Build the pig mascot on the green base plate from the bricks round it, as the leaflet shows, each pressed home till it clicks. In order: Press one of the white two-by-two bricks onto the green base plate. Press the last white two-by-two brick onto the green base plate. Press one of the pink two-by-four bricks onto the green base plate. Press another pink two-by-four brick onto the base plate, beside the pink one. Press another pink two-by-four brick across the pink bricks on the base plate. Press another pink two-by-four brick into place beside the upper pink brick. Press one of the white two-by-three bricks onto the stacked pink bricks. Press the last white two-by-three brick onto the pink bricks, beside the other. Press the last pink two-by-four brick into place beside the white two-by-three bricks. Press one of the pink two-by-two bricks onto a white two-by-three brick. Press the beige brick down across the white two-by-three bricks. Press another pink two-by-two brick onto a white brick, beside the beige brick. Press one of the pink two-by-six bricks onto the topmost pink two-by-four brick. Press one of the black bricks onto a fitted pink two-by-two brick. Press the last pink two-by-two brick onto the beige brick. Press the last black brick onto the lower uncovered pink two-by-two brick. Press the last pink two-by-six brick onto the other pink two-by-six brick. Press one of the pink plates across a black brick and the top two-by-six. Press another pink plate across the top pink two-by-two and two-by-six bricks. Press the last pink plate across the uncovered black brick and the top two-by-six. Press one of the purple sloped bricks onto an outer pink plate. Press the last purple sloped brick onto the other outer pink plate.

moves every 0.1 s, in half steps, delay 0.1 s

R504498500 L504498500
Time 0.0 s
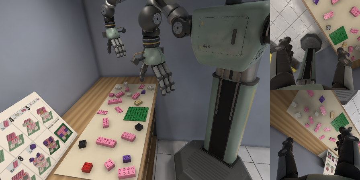C527 R458554490500600500562500421126t500425645i523574647m500574647r477574647e520466533 L508564389500600500438500579126t500576645i523426647m500426647r477426647e575476357

R504494500 L504494500
R504484500e496488496 L504486500e496490502
R502472500e496474496 L504474500e496476502
R502462500e496464496 L504462500e496464502
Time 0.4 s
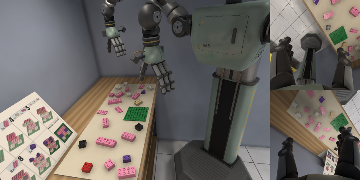C527 R458551490500600500562500421126t500425645i523574647m500574647r477574647e520465533 L508562389500600500438500579126t500576645i523426647m500426647r477426647e575475357

R504452500e498458496 L504454500e498458504
R504444500e500454494 L502446500e500454506
R504450500e498458494 L504452500e498458504
R504458498e496460496 L504458500e496462502
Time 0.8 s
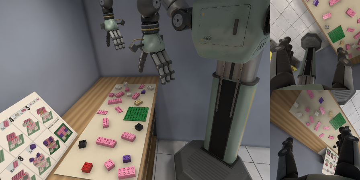C527 R458541490500600500562500421126t500425645i523574647m500574647r477574647e521456532 L508552389500600500438500579126t500576645i523426647m500426647r477426647e575466357

R504460498e494460496 L502460500e496462502
R504458500e496458496 L502458500e496460502
R504458500e496460498 L504458500e498460502
R504456500e496460498 L504456500e498460502
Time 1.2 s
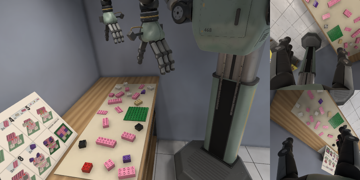C527 R458532490500600500562500421126t500425645i523574647m500574647r477574647e521447532 L508543389500600500438500579126t500576645i523426647m500426647r477426647e575457357

R504456500e496460496 L504456500e496460502
R504456500e496458496 L504456500e496460502
R504456500e496458496 L504458498e496460502
R504456500e496458496 L504458498e498460502
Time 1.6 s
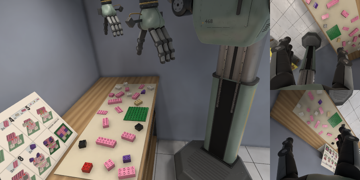C527 R458523490500600500562500421126t500425645i523574647m500574647r477574647e521438532 L508533389500600500438500579126t500576645i523426647m500426647r477426647e575448357

R504456500e496460496 L504458500e496460502
R504460500e494460498 L504460500e496462502
R504468500e492464500 L504468500e494466500
R504480500e492476498 L504480500e494478500
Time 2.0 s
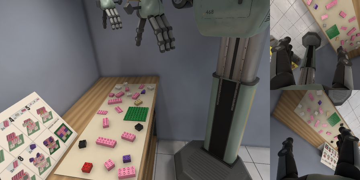C527 R458514490500600500562500421126t500425645i523574647m500574647r477574647e521429533 L508525389500600500438500579126t500576645i523426647m500426647r477426647e575439357

hold
hold
hold
hold
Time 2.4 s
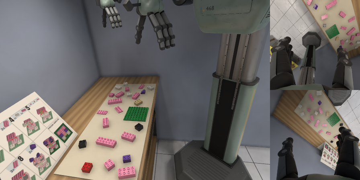C527 R458513490501600500562500421126t500425645i523574647m500574647r477574647e520426533 L508524389500600500438500579126t500576645i523426647m500426647r477426647e575436357

hold
R504496500 B501501500
B507506500
B518514501
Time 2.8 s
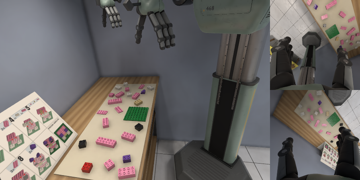C527 R458513490500600500562500421126t500425645i523574647m500574647r477574647e520426533 L508523389500600500438500579126t500576645i523426647m500426647r477426647e575436356

B529522501
B537528501
B543533502
B547537502
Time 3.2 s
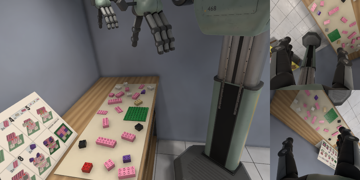C527 R454513473500600500562500422126t500425645i523574647m500574647r477574647e516425518 L504523372500600500438500578126t500576645i523426647m500426647r477426647e572436342

B549538501
B546536501
B541532502
B533526502
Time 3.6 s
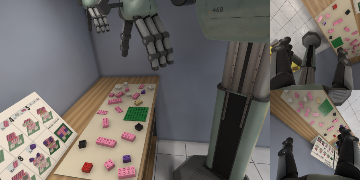C527 R447513446501600500562500422126t500425645i523574647m500574647r477574647e509426493 L497524345500600500438500578126t500576645i523426647m500426647r477426647e565436317

B525519501
B515511500
hold
hold
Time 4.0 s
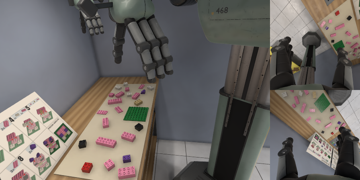C527 R444513434500600500563500422126t500425645i523574647m500574647r477574647e506426479 L495524333500600500437500578126t500576645i523426647m500426647r477426647e562435303

hold
hold
hold
hold
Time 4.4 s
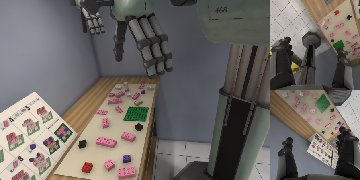C527 R445513436500600500563499422126t500425645i523574647m500574647r477574647e506426479 L495523336500600500438500578126t500576645i523426647m500426647r477426647e562436303

hold
hold
hold
hold
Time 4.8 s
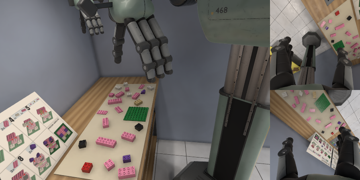C527 R444513434500600500563500422126t500425645i523574647m500574647r477574647e506426478 L495523334500600500437500578126t500576645i523426647m500426647r477426647e562436303

Ri500501499r500501499 L504498500
Ri500508497r500508497
Ri500517492r500517492
Ri500524486r500524486
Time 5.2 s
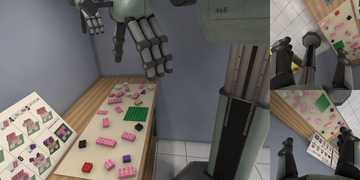C527 R444513435500600500563500422126t500425645i523578645m500574647r477578645e506426478 L495523335500600500437500578126t500576645i523426647m500426647r477426647e562436303

Ri500519487r500519487
Ri500514489r500514489
hold
hold
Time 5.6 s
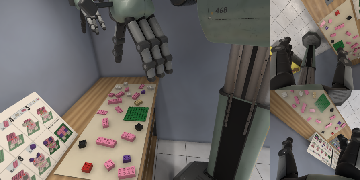C527 R444513435500600500563500422126t500424645i523600631m500574647r477600631e506426478 L495523334500600500437500578126t500576645i523426647m500426647r477426647e562436303

hold
hold
R502504506500502500500
R499516518500504502500
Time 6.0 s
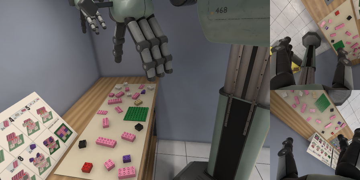C527 R444513435500600500563500422126t500424645i523602629m500574647r477602629e506426478 L495523334500600500437500578126t500576645i523426647m500426647r477426647e562436303

R493532534500508502500e494516514
R492550548500510502500e495520520
R492564558500512502500e495528528
R496578564498514502500e493536534
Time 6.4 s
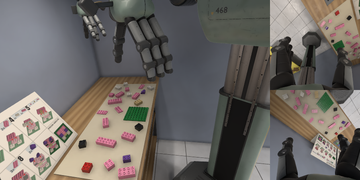C527 R442522443499600500557500418126t500424645i523602629m500574647r477602629e505429482 L495523334500600500437500578126t500576645i523426647m500426647r477426647e562436303

R502592566498516504500e493544538
R510604566500518504500e493550538
R520612563500518502500
R530614555500516500500
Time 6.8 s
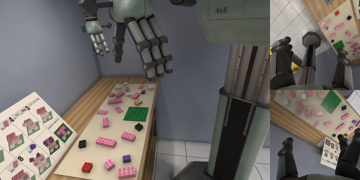C527 R442544458498600499546500411126t500424645i523602629m500574647r477602629e505438491 L495523335500600500437500578126t500576645i523426647m500426647r477426647e562436303

R538614547502514500500
R541610537502514500500e489556526
R545602529502512500500e491558526
R547590521500510500500e493552520
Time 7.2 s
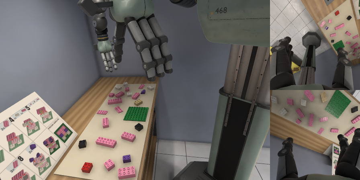C527 R450569467499600499536500407126t500424645i523602629m500574647r477602629e503450498 L495523334500600500437500578126t500576645i523426647m500426647r477426647e562436303

R544576515500508498500e492544514
R538560509502506498500e492534510
R530542505502504500500e494528508
R520524503
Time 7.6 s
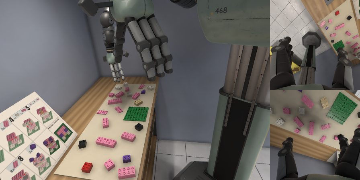C527 R458585470500600500531500405126t500424645i523602629m500574647r477602629e502459501 L495523335500600500437500578126t500576645i523426647m500426647r477426647e562436303

R510508502
hold
R504498498
hold
hold
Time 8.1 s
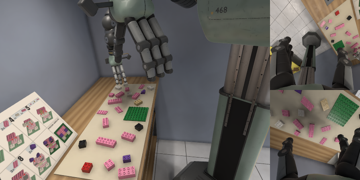C527 R460587470500600500530500405126t500424645i523602629m500574647r477602629e502461502 L495523334500600500437500578126t500576645i523426647m500426647r477426647e562436302

hold
hold
R504496500
hold
R504496500
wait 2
R508506512500504500500t500502500m500498500 L506500498
